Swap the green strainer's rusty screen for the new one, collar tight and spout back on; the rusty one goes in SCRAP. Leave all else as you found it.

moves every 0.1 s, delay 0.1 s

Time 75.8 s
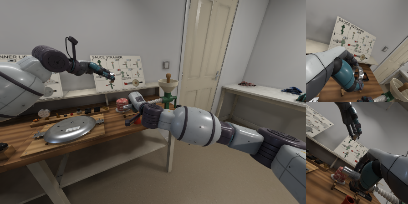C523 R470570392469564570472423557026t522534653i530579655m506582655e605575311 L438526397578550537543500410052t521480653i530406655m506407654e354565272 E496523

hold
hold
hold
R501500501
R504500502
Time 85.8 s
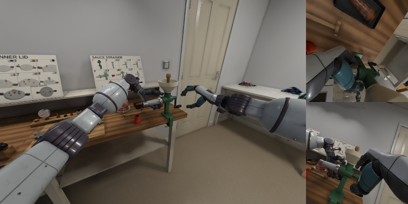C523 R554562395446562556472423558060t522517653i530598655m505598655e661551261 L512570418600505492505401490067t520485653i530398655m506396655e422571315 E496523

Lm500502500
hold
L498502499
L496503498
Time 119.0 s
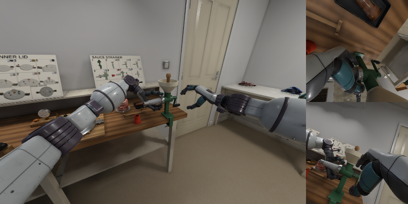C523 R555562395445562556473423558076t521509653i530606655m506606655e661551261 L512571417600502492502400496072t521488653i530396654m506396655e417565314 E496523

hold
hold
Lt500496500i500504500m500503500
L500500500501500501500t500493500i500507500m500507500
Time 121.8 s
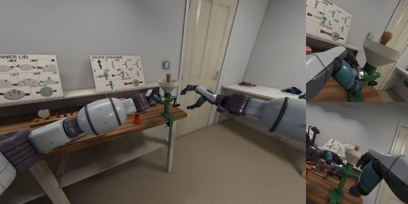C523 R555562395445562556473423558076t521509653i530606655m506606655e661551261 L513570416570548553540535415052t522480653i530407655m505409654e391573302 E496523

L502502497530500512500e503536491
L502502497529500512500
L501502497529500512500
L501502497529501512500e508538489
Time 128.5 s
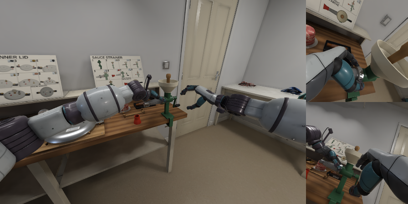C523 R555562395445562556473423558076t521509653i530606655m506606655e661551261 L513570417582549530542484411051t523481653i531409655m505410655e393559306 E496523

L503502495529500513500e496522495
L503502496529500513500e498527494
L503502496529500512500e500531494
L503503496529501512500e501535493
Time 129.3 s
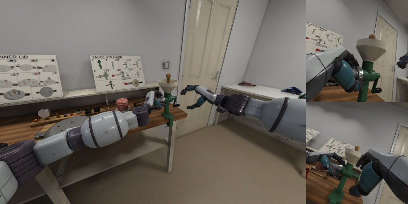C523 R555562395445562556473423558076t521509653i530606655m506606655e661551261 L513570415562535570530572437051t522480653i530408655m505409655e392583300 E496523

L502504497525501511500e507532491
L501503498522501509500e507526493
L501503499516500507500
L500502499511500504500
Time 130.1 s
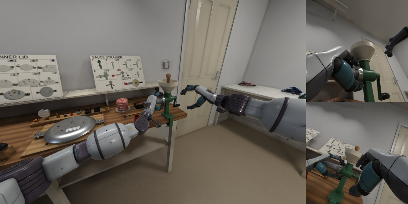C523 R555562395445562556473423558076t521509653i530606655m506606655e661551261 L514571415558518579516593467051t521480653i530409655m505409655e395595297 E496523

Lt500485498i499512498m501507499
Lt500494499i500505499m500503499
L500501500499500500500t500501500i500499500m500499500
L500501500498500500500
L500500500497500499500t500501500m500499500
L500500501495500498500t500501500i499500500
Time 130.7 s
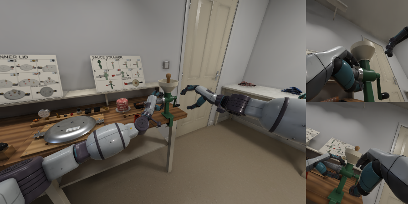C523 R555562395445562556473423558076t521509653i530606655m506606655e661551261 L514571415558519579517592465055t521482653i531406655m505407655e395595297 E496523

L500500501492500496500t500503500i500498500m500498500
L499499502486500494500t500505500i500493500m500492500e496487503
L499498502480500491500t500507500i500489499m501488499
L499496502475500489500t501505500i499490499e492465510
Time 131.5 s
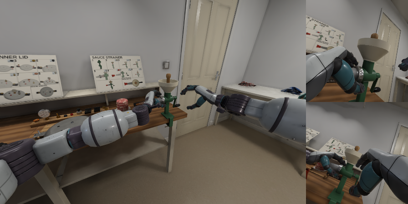C523 R555562395445562556473423558076t521509653i530606655m506606655e661551261 L513571416568542561537552423073t521489653i530395655m506395655e391578301 E496523

L498500503465500486500i500501500
L497499504465500486500e501461507
L498500504464500485500e504465507
L498501504464500485500e507472507
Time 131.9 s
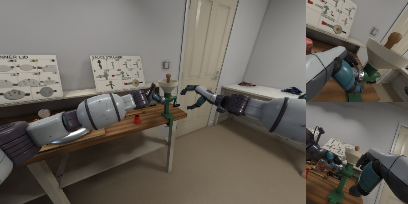C523 R555562395445562556473423558076t521509653i530606655m506606655e661551261 L513571417580549535543494410071t521488653i530396655m506396655e391560305 E496523

L498502504464501485500e510482507
L498502504465501485500e514491508
L497502503465500485500e517498509
L498503502465500485500
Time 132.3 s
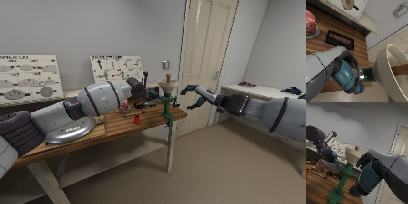C523 R555562395445562556473423558076t521509653i530606655m506606655e661551261 L513571417591540512535443426071t521488653i530396655m506396655e396556308 E496523

L499503502465501485500
L500504502465501485500
L500504502466500485500
L499505502469500486500e529506510
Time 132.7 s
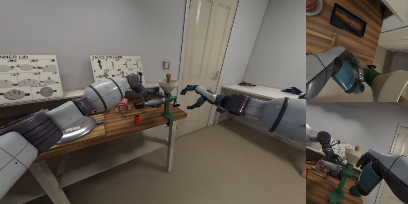C523 R555562395446562556473423558076t521509653i530606655m506606655e661551261 L513571417597523497520411458071t521488653i530396655m506396655e404559311 E496523

L499504502473500487500e526504509
L500502501479500490500
L500503500486501494500
L500501500492501497500
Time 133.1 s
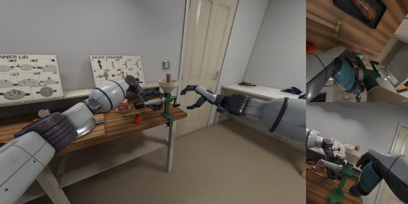C523 R555562395445562556473423558076t521509653i530606655m506606655e661551261 L513572418600504493503400492071t521488653i530396655m506396655e414561314 E496523

hold
hold
hold
L499501500t500498500i500502500m500502500
L499501500501500501500t500494500i500505500m500506500
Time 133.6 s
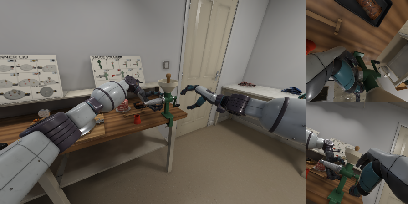C523 R555562395445562556473423558076t521509653i530606655m506606655e661551261 L513572418600502492502400496071t521488653i530397655m506396655e417561315 E496523

L500501500502500501500t500491500i500509500m500509500
Lt500489500i500511500m500511500
L500501500501500500500t500502500i500511500m500511500
L500501500502500501500i500511500m500511500
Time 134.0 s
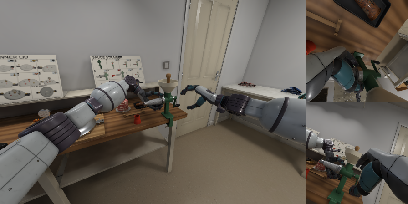C523 R555562395445562556473423558076t521509653i530606655m506606655e661551261 L512572418600503492502400494056t522483654i530407655m506406655e417561315 E496523

L500501500504500502500t500493499i500503499m500500499
L500499500508500504500t501477497i500507498m500500498
L500497499514500506500t502465493i500512496m500503497
L501498499519500509500t502467494i500515496m500506498
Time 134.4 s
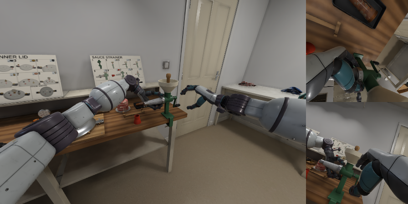C523 R555562395445562556473423558076t521509653i530606655m506606655e661551261 L512571418599509492508402483052t523482653i530410654m506409654e413561314 E496523

L500499499524500511500t501467494i499519496m501510498
L501499499528500513500i499520496e472491490
L501499498531500514500
L502499497531500515500t500467493m500509498
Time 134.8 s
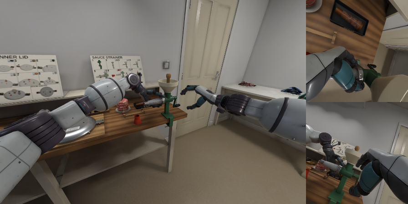C523 R555562395445562556473423558076t521509653i530606655m506606655e661551261 L513571418597526498522414453051t523482653i530410654m506410654e406559312 E496523

L502500497531499514500
L502500497530499514500e479491491
L502501496530500514500
L503501496531500515500
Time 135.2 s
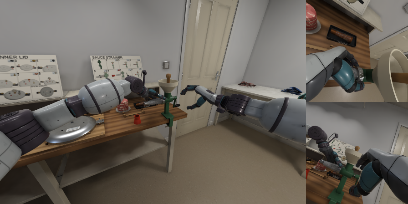C523 R555562395445562556473423558076t521509653i530606655m506606655e661551261 L513570418589543514537448423051t524481653i530410655m506410654e396555308 E496523

L503502496531500514500
L503502496530500514500e492510495
L503503496530500514500t498468493e494517495
L504503496531501514500e496524495
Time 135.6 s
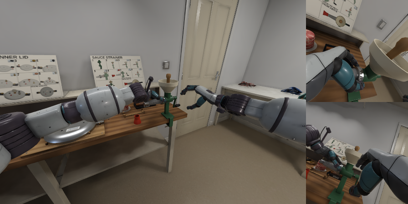C523 R555562395445562556473423558076t521509653i530606655m506606655e661551261 L513570417579550535543494410051t524481653i530410655m505410654e391556305 E496523

L504504495531501513500e498531495
L504504496531500513500e500535495
L503504496531500513500e502538494
L503505496530500513500t497469494i500521495m501511497e503539493
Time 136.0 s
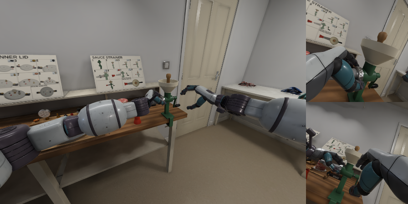C523 R555562395445562556473423558076t521509653i530606655m506606655e661551261 L513570416569546556540540418051t524480653i530409655m505409655e390566303 E496523

L503505497528501512500e504537493
L503505498524501511500e504532493
L502504499518501508500e504524495
L502503500513500505500t492471493i500523494e504518496
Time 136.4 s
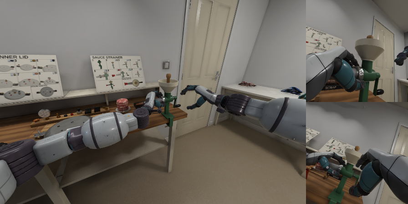C523 R555562395445562556473423558076t521509653i530606655m506606655e661551261 L514571415563535569529572437050t527479653i530408655m505409655e391579301 E496523

hold
L501503502504500501500
Lt490472493m502513495
hold
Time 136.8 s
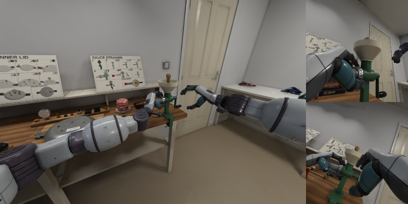C523 R555562395445562556473423558076t521509653i530606655m506606655e661551261 L514571415562532571527577442049t527478653i531408655m504408656e392582300 E496523

hold
L502503501505499503500t489472494
L502504501508499504500
L502504501510499505500t488472494
L501504501511499505500
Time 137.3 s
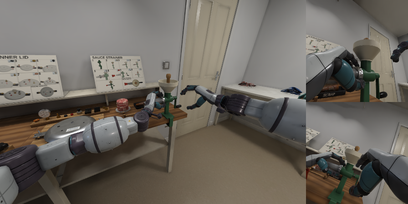C523 R555562395445562556473423558076t521509653i530606655m506606655e661551261 L514571415562530573526580446050t527478653i531408655m504408655e392584300 E496523

L502503500510500505500
L502502499509500504500
Le502504500
L501502500504500502500
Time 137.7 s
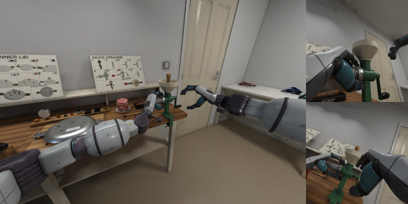C523 R555562395445562556473423558076t521509653i530606655m506606655e661551261 L514571415560525576522586455050t522479653i531408655m505408655e393588299 E496523

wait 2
Lt495479496i499517497m502510497
Lt498493499i500506499m501504499
Lt500501500i500499500m500499500
hold
Lt499501500
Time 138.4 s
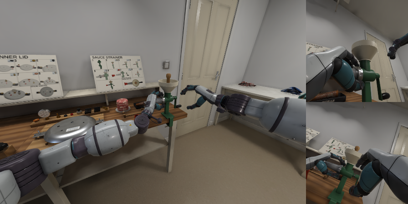C523 R555562395445562556473423558076t521509653i530606655m506606655e661551261 L514571415560524576521587456054t523480653i531406655m505406655e393587299 E496523

Lt499501500i500501500m500499500
Lt499503500i500498500m500498500
Lt499506500i500494500m500492500
Lt499509500i500489499m500490499
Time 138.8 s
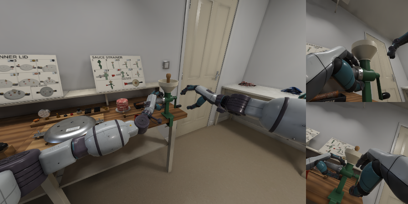C523 R555562395445562556473423558076t521509653i530606655m506606655e661551261 L514571415560524577521588456057t523482653i531405655m505405655e393588299 E496523

Lt499508500i499489499m501490499
Lt499505500i499494500m501495499
hold
hold
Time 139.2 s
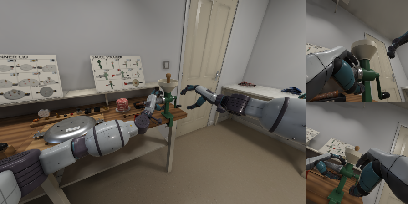C523 R555562395445562556473423558076t521509653i530606655m506606655e661551261 L514571415560524577521588457077t521491653i530393655m506394654e393588299 E496523

L499499497
L499497494t500499500
L498495489
L497492485
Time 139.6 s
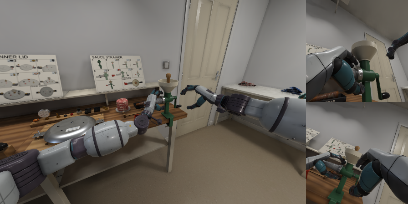C523 R555562395445562556473423558076t521509653i530606655m506606655e661551261 L514570413560524577521588457076t521490653i530393655m506394654e392588298 E496523

L496491479e487494494
L493490476500499499500e485493493
L487491475498497497500e483496491
L482493475496495494500e484502489
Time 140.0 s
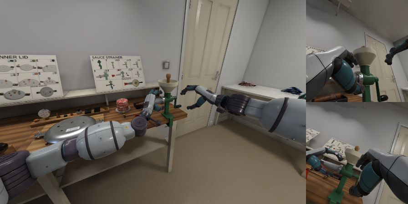C523 R555562395445562556473423558076t521509653i530606655m506606655e661551261 L511567405559523577522587457076t521490653i530393655m506394654e387586296 E496523

L473495476494491489500e484507486
L466498476492488485500e486512484
L461505477490486482500e489519482
L459511479490485479500e493525482
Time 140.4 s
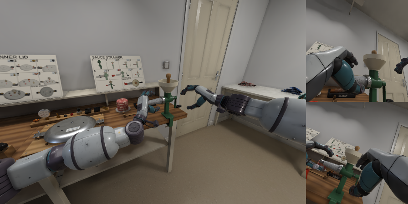C523 R555562395445562556473423558076t521509653i530606655m506606655e661551261 L497566393551522583546575453076t521490653i530393655m506394654e379590288 E496523

L461520482490485477500e498530483
L464526484491486476500e502533483
L467530486491486476500e506534483
L470532487492486475500e510535484
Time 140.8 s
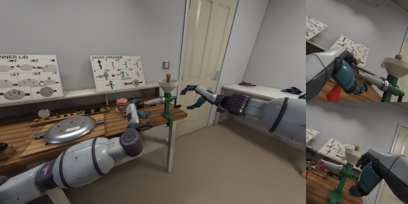C523 R555562395445562556473423558076t521509653i530606655m506606655e661551261 L483573387542518589572552455076t521490653i530393655m506394654e378599282 E496523

L474532489492486475500e513534486
L476530490492486476500e515532488
L480525492493487479500e515527490
L484522493494489482500e518529489
